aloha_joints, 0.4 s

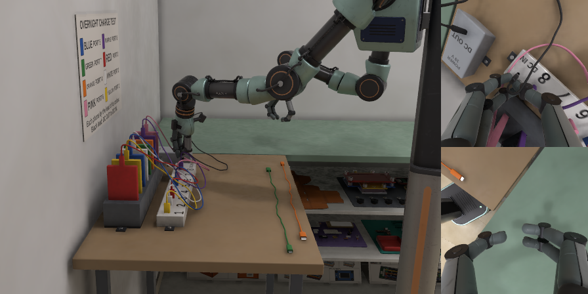R joints 3 3 107 6 -104 26, 448 -239 981, 10 5 -99, 91 -41 7, 22, tips 0 -20 129, 12 19 130, -12 19 130. L joints 34 0 53 13 -74 -32, 641 186 937, 22 -22 -95, -83 46 -30, 0, tips 0 5 144, 12 -11 147, -12 2 143. Torso joints 908. Base. Camera -128 1534 1398, 41 -87 -27, -91 -42 1
[0.587, 0.000, 0.932, 0.233, -1.294, -0.556, 0.00, 0.000, 0.005, 0.144, 0.012, -0.011, 0.147, -0.012, 0.002, 0.143, 0.046, 0.048, 1.862, 0.098, -1.807, 0.451, 0.18, 0.000, -0.020, 0.129, 0.012, 0.019, 0.130, -0.012, 0.019, 0.130, 0.908, 0.000, 0.000, 0.000]

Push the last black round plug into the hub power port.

[0.600, -0.004, 0.883, 0.225, -1.265, -0.561, 0.00, 0.000, -0.022, 0.125, 0.012, 0.014, 0.134, -0.012, 0.019, 0.133, 0.046, 0.048, 1.863, 0.098, -1.807, 0.451, 0.18, 0.000, -0.020, 0.129, 0.012, 0.019, 0.130, -0.012, 0.019, 0.130, 0.908, 0.000, 0.000, 0.000]
